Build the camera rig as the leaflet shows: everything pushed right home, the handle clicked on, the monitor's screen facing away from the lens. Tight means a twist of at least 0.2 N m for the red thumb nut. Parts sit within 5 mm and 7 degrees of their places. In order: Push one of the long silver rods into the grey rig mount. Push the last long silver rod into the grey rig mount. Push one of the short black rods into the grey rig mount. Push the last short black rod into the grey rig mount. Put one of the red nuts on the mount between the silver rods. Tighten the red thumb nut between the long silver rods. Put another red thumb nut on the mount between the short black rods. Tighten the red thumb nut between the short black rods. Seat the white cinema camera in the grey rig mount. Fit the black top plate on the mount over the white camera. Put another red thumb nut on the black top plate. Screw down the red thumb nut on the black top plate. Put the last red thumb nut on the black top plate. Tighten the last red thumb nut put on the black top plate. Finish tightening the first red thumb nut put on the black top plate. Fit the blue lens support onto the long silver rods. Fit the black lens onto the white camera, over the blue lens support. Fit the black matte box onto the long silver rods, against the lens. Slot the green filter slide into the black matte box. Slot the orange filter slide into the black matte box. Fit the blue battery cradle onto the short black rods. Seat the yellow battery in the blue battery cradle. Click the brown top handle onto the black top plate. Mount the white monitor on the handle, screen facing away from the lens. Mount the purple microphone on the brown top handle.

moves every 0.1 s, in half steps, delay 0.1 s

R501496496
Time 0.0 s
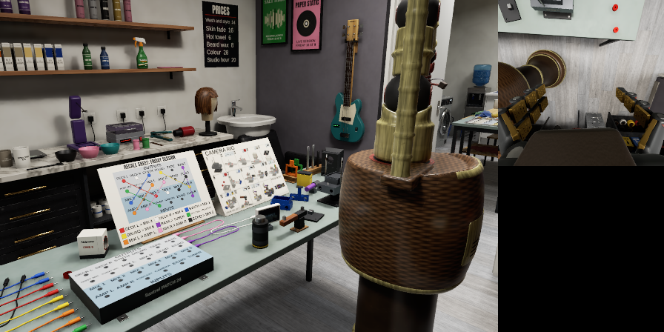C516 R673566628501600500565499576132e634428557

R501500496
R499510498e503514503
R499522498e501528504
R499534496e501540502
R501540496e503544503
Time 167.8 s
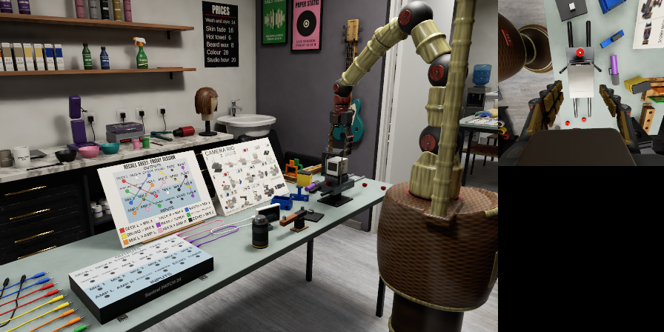C516 R600597657500600501431499573077e642466582

R467480455500496500540
R454488440500496500540
R444494429498494501500
R438496422499494502500
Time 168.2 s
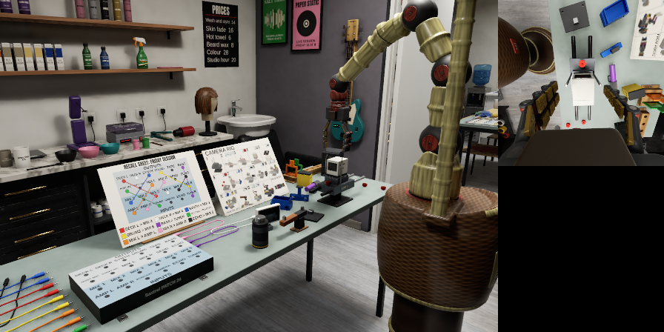C516 R593593648500600501429499571097e642464576

R438500420499494502500
R438500420500494500500
R441510425498492501500
R445524432499492502500
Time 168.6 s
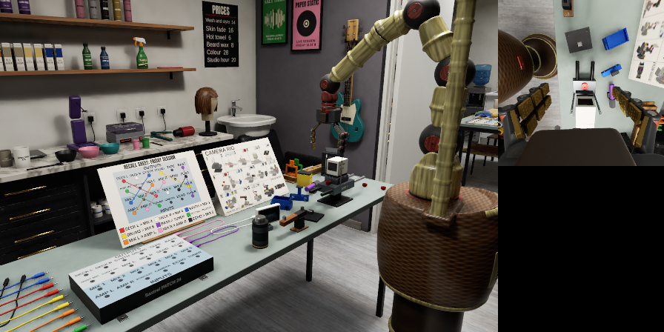C516 R577593629500600502426499567122e639463569

R455544444499494502500
R464562454498494501500
R473578462498492501500
R476590467499492502500
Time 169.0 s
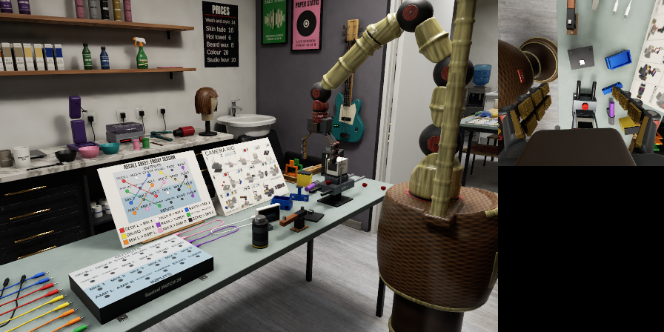C516 R568602618500600501423499564122e633465570

R479594471499494502500
R479594471499494502500
R477592471499494502500
R480590473499494502500
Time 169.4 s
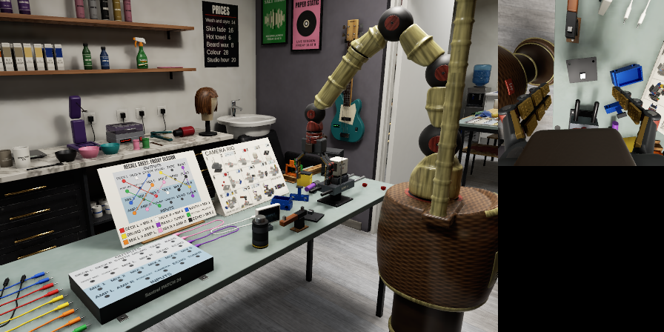C516 R562622611500600501420500560122e620472575

R483584476501494502500
R489576482501494502500
R494560487
R498544492499498502500
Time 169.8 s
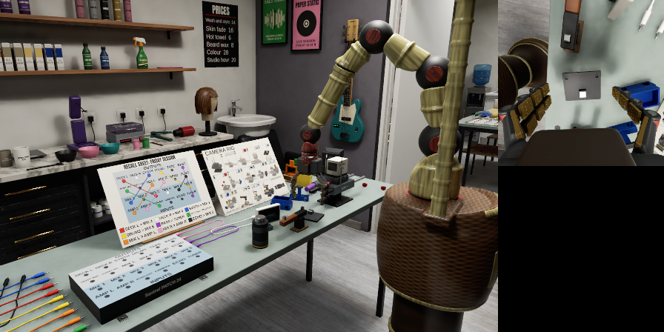C516 R558641606500600501417500556122e607482579

R499528498501498502500
R502516501501498502500
hold
hold
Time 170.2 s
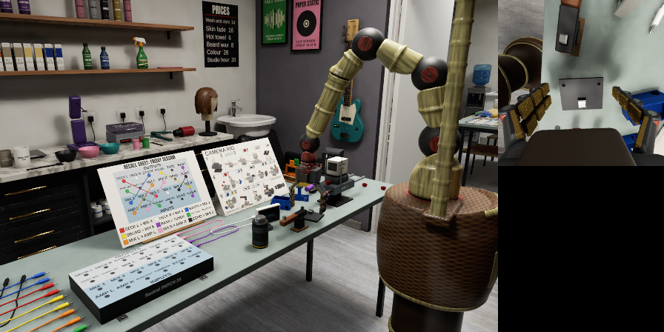C516 R557649605500600500416499554122e603487581

R502498499
hold
hold
R502502501
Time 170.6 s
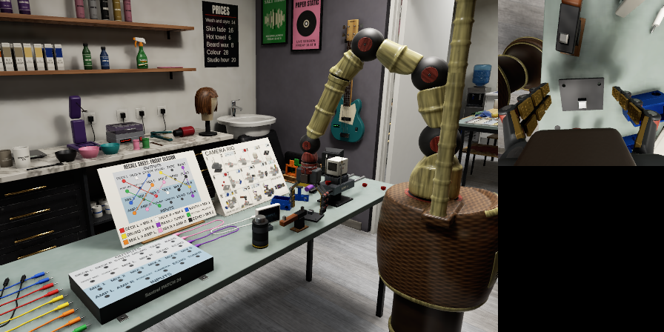C516 R557649605499600500416499554122e602487581

R502508501
R502514501
R502518501
R502520501
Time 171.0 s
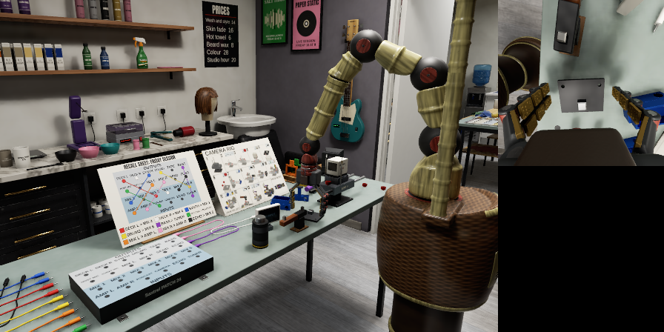C516 R557651605499600500416499554122e601489582

R502518501
R502512501
R502506499
hold
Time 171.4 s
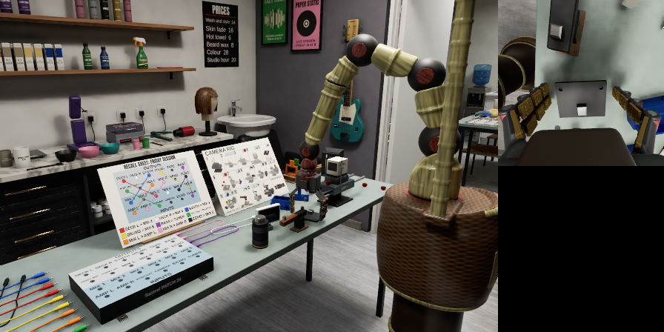C516 R557656605499600500416499554122e599492583

hold
hold
R502498501500500500471
hold
hold
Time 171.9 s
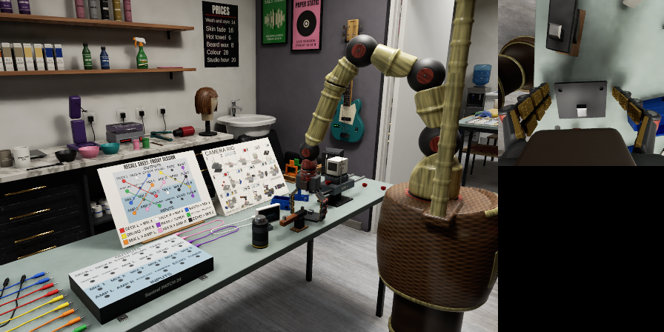C516 R557657605499600500416499554122e598492584

hold
hold
hold
hold
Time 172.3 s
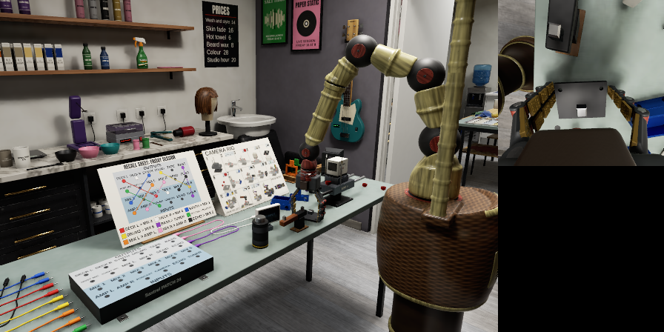C516 R557657605499600500416499554104e598492584

R502496499
hold
hold
hold
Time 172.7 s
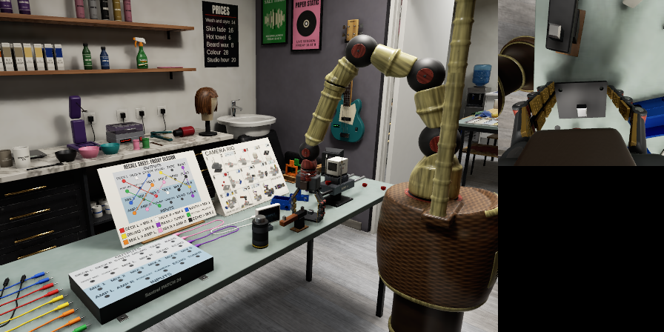C516 R557656605499600500416499554104e598492583

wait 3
R502496501
hold
R502494501
hold
hold
R502490499
R502482501
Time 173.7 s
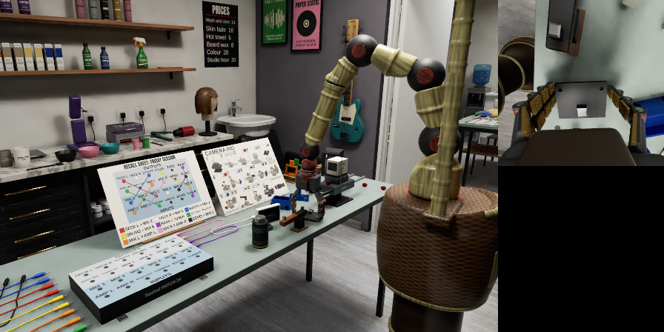C516 R557656605499600500416499554104e598492583

R504466501
R505450503
R505430505
R508414506
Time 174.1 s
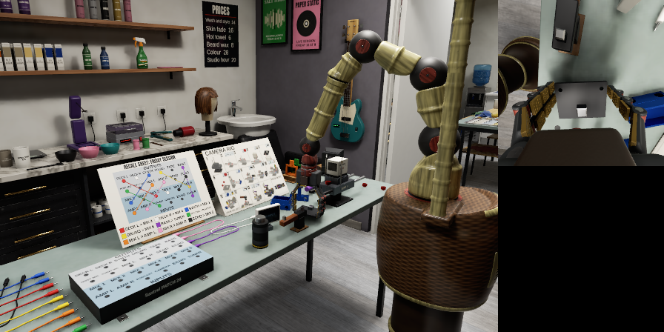C516 R558648605499600500416499554104e605485581

R510402507500502500500
R511396509500504500500
R511392509499504498500
R510392512499506498500
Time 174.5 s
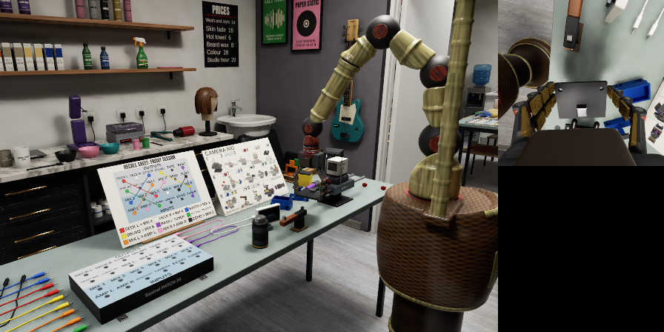C516 R559630607498600501417498556104e615476576

R510392512500506500500
R512394513500506500500
R518404520499508498500
R525420530499508498500
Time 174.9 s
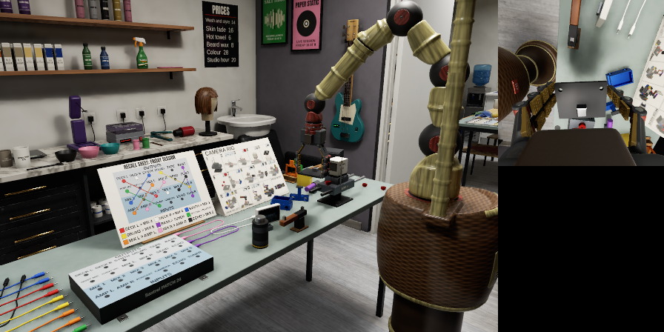C516 R561607610498600501419498559104e629467569

R536442546500508500500
R547460557500506500500
R560478570502506499500
R566492579502508499500
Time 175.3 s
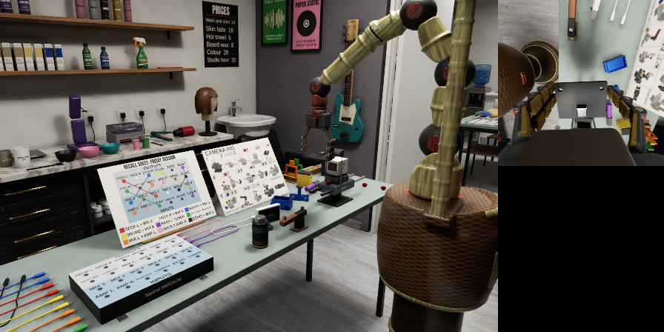C516 R568594619498600500423499564104e637463567

R569498580501508498500
R567498581501508498500
R564494578501508498500
R560490570502506499500
